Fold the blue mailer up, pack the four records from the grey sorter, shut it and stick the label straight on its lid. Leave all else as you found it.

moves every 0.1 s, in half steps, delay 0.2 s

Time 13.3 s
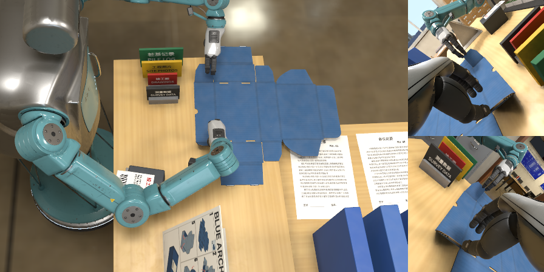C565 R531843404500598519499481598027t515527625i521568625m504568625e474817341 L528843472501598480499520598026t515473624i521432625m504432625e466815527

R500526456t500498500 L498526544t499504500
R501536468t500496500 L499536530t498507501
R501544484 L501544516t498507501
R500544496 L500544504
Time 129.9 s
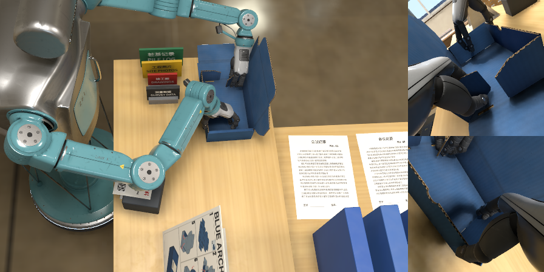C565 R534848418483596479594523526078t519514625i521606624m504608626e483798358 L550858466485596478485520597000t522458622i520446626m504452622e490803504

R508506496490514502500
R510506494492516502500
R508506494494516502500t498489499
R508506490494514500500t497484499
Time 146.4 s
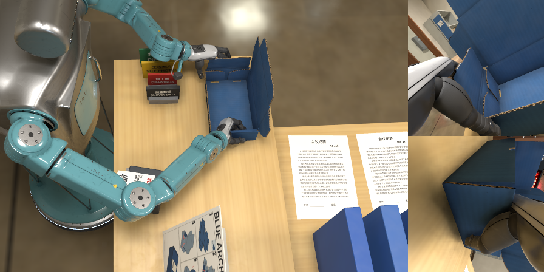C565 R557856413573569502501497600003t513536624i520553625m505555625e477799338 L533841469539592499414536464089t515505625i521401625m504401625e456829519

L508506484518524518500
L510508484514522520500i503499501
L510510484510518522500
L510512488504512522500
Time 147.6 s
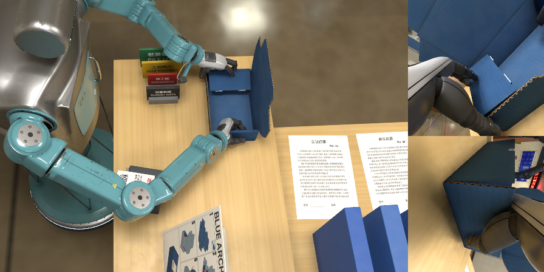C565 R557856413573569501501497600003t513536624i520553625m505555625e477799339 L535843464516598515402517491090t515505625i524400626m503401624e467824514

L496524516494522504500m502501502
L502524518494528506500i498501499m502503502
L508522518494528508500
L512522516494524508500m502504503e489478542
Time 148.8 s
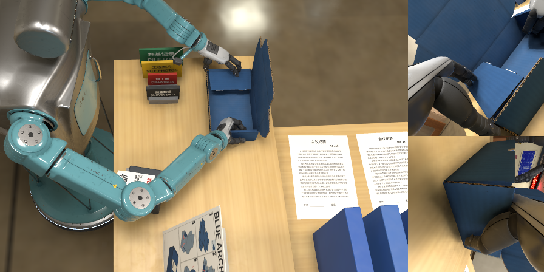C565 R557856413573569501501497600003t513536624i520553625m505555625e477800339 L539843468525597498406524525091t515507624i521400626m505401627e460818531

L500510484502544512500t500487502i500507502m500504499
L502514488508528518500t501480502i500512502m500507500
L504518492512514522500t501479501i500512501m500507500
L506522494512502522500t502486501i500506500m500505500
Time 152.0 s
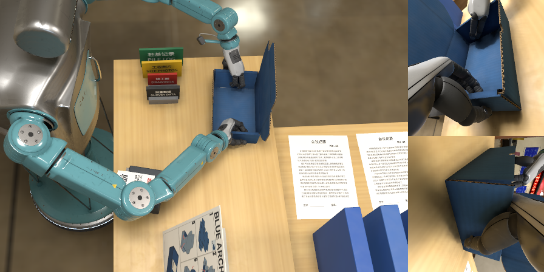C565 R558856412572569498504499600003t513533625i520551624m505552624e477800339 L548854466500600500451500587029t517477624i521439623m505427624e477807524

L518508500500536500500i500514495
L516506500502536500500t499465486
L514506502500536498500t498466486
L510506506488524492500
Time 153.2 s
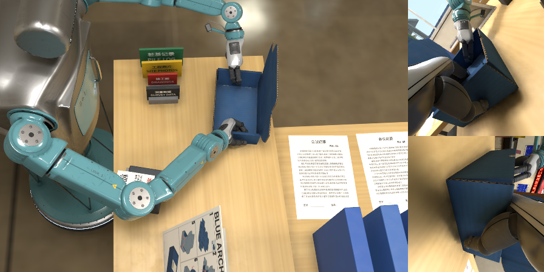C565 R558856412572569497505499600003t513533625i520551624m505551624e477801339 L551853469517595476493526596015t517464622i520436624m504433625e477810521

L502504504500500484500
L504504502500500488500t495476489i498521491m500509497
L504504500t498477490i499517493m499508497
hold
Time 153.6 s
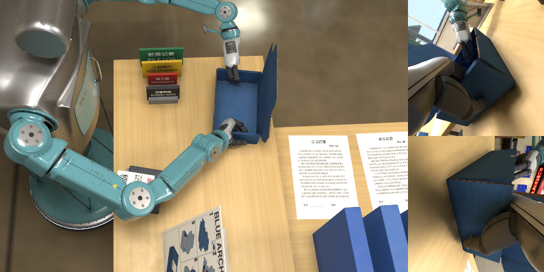C565 R558856412572569497505499600003t513533625i520551624m505551624e477801339 L551853469528593476496526596004t515461621i521443623m505439623e474811525

Li502518492
hold
Li496516493
hold
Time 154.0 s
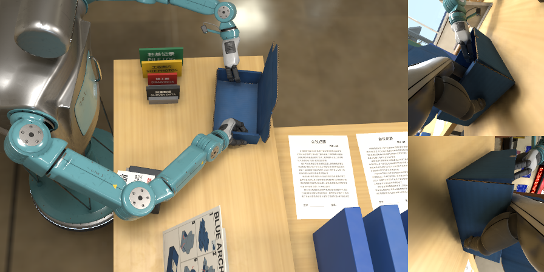C565 R558856412572569497505499600003t513533625i520551624m505551624e477801339 L551853469529593476496526597004t514461622i525444623m504440624e473811525

Lt499488495i497508497m500504498
Lt501500500i503501499m500501500
Lt501501500i504500500m500499500
Lt500502500i502499500m500498500
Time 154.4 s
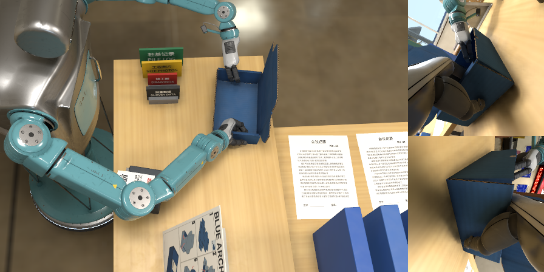C565 R558856412572569497505499600003t513533625i520551624m505551624e477801339 L551853469529593476496526597005t513461622i523443624m504439624e473811526

Li501498500m500497500
Lt500501500i501497500m500497500
Lt500508501i500492501m500494501
Lt501511502i498492502
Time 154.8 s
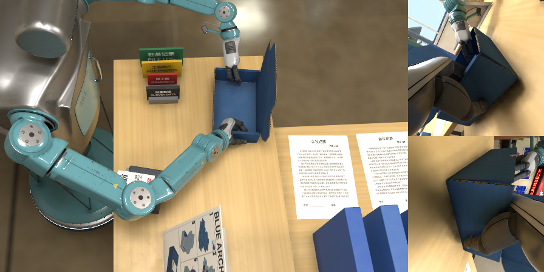C565 R558856413572569499503498600003t513533625i520551624m505552624e477800339 L551853469529593476496526597011t514465622i526442624m504437624e473811525

Lt501512502i497493501
Lt501506501i497496501
Lt500501500i497498500
Lt500499500
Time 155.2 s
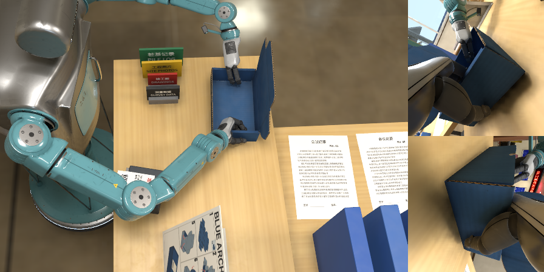C565 R557856413572569500502497600003t513534625i520552625m505553625e478800339 L552854469529593476496526597029t515476624i524433625m504432625e473811525

Li499499500
hold
L504500498506500494500
L510500494516502482500
L514500492521504472500m500499501
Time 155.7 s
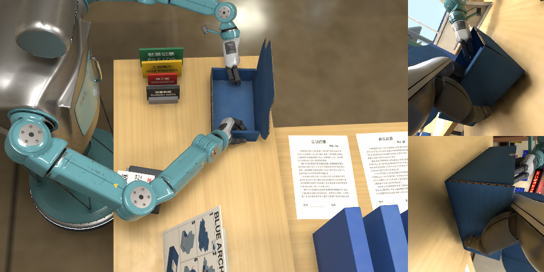C565 R557856413572569501502497600003t513534625i520552625m505553625e478800339 L551854469529593476496526597029t515476624i522431625m504432625e473811525

L518500490525504465500
L518502490523504462500
L522504492517502460500
L522508496509500460500
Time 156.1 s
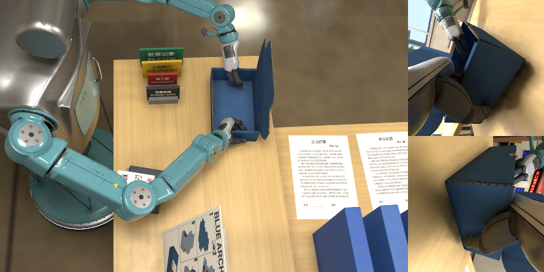C565 R557856413572569501502497600003t513534625i520552625m505553625e478799339 L555853468545589489502512599030t515476624i522431625m504431626e472811526

L524508498503500458500
L518514500499500466500
L510520498
L504524498
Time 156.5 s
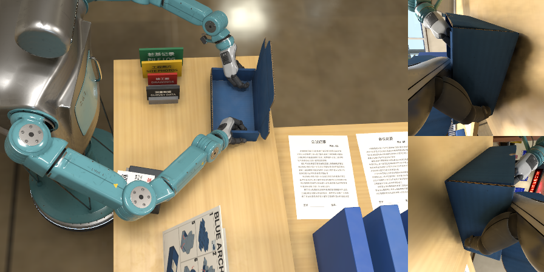C565 R557856413572569501502497600003t513534625i520552625m505553625e478799339 L560854467569572495504502600030t515476624i522431625m504430626e468814527

L502522500
L500526500
L502528500
L502528500t500498500
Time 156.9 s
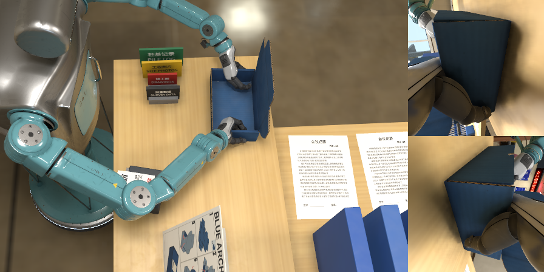C565 R557856413572569500502498600003t513534625i520552625m505553625e478800339 L561855467574567495504503600031t515477624i522431625m504430626e467816527

hold
Lt501498500
hold
hold
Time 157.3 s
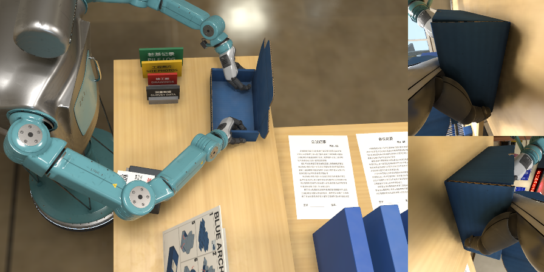C565 R557856413572569500502498600003t513534625i520552625m505553625e477800339 L561856467572569495504503600031t514476625i522431625m504430626e467816526

L502516502t501498500
L500506502
L494486502500494496500t501498500
R498520498 L488462502500488502500
R498514498500496500500 L482434500498490512500
R500508500500496502500 L478420502499492526500t500500499
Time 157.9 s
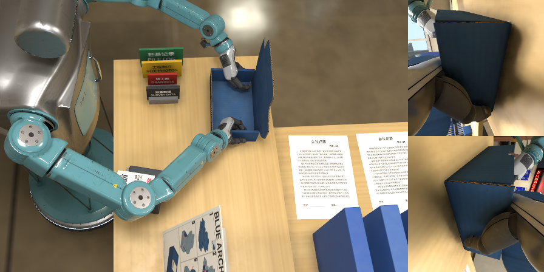C565 R557856413572569500502498600003t513534625i520552625m505553625e477800339 L561855467573569497502502600030t515476625i522431625m504430626e467816527

R500504502500496508500 L476412506501494538500t500501500
R500502500500498512500e520458508 L470410507501498546500
R486502498500500512500 L454418513499500548500
R468502495500504508500 L432432521499500548500
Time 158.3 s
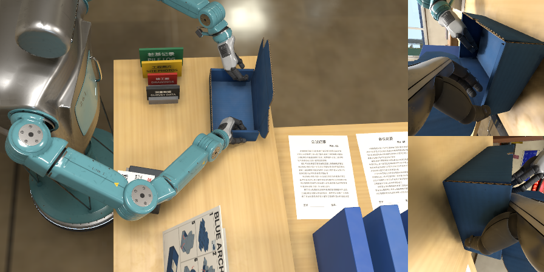C565 R557856413570572501501498600003t513534625i520552625m505553625e479797339 L556840468560580501495502600029t515475624i522431625m504430626e470809531

R456502491500506504500i500478488 L415448530499500544500e493458534
R456502491500506504500 L405462534501502540500
R460502493500504504500 L401472538501502538500
R464502493500504504500 L399476538499500536500
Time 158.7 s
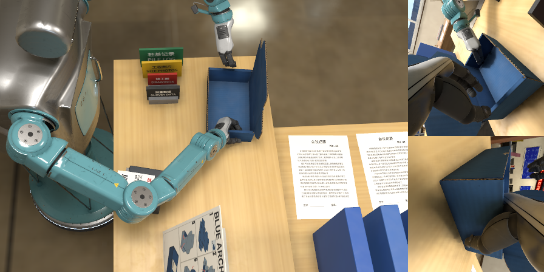C565 R552856412566575499503498600003t513535624i520553625m505554625e478796336 L542826472532595501494501600030t515476625i522431625m504430626e473800535

R476502494 L399482532499500532500
L398490526501500528500
L404502516500498520500
L408514508500496512500
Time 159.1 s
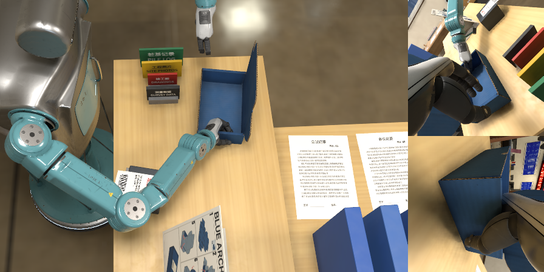C565 R545856411564577497507498600003t514535624i520553625m505554625e474799331 L520821479509600500494500600030t515476625i522431625m504430626e464794545

L412520504498496506500
L414522502498496502500
L424522500500496502500
L438518499500496502500
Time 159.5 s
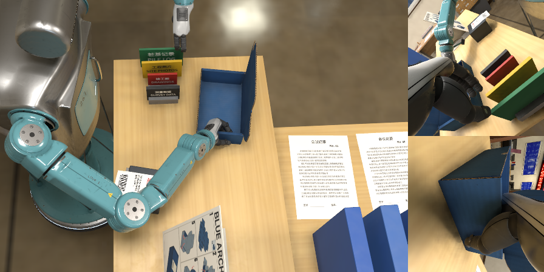C565 R544856411564577497506498600003t514535625i520553625m505554625e474799331 L500822481500600500492500600030t515476625i522431625m504431626e451788554

L464510499
hold
hold
hold
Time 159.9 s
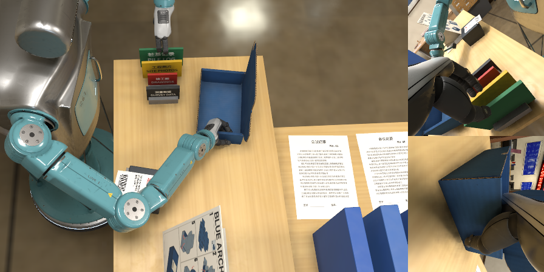C565 R544856411564577497506498600003t514535625i520553625m505554625e474799331 L487826481500600500489500599030t515476625i522431625m504431626e441776559

Rt502519493i500488495m500494497
Rt500501500i500499500m500499500
Rt500499500i500501500m500501500
Rt500499500i500502500m500502500
Rt500499500m500502500
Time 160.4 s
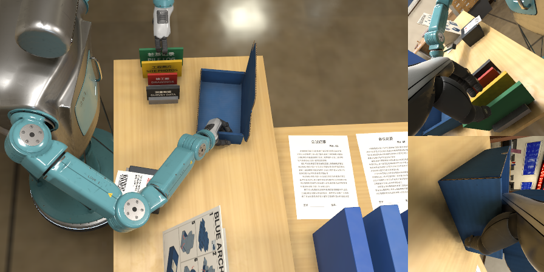C565 R544856411564577497506498600005t513534625i520554625m506554625e474799331 L487826481499600500489500599030t515476625i522431625m504431626e441776559

Rt500498500i500502500m500503500
Rt501493499i500510499m500509500
Rt502490499i500516499m499513500
Rt502493500i501513500
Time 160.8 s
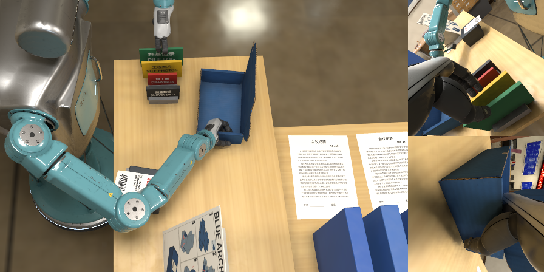C565 R544856411564577497506498600009t513532625i520556625m505557625e474799331 L487826481499600500489500599030t515476625i522431625m504431626e441776559

Rt501497500i501506500
hold
Ri500499500
hold
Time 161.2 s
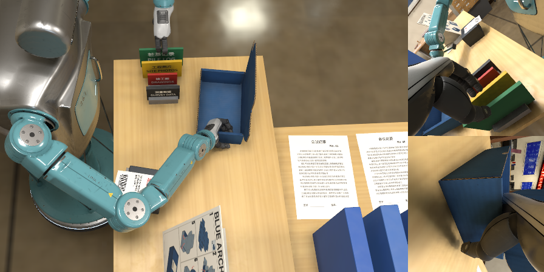C565 R545856411564577497506498600031t515524624i521570625m505569625e474799331 L487826481499600500489500599030t515476625i522431625m504431626e441776559

hold
R498488500
R496464500500502500500
R492436496502502508500
R484418494502502520500
R480410488503502534500
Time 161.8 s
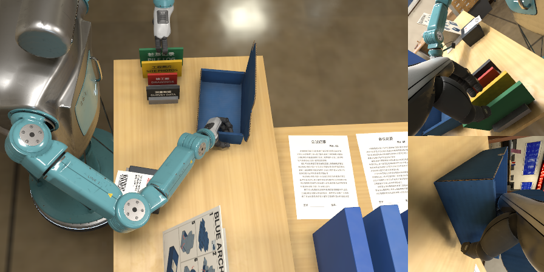C565 R544853411564577497507498600030t515524624i521569625m505570625e474798331 L487826481499600500489500599030t515476625i522431625m504431626e441776559

R478406482505506544500
R477418474511518548500
R481446464519536544500
R487470456521552538500
